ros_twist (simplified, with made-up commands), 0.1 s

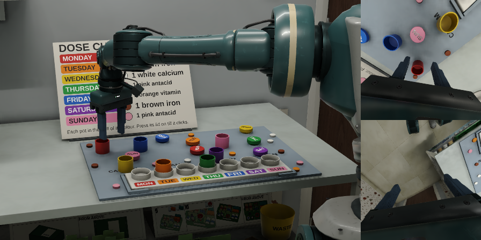R 396 -129 239, 0 0 -100, 0 100 0, 110. L 397 637 80, 2 1 -100, -79 62 0, 54. Base. Camera -1117 333 641, 94 7 -32, 8 -100 1

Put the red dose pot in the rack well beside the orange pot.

right_twist: {linear: {x: 0.000, y: 0.000, z: 0.000}, angular: {x: 0.00, y: 0.00, z: 0.00}}
right_gripper: {position: 0.110}
left_twist: {linear: {x: 0.086, y: 0.098, z: -0.045}, angular: {x: 0.03, y: -0.02, z: 0.00}}
left_gripper: {position: 0.054}
cmd_vel: {linear: {x: 0.000, y: 0.000}, angular: {z: 0.00}}
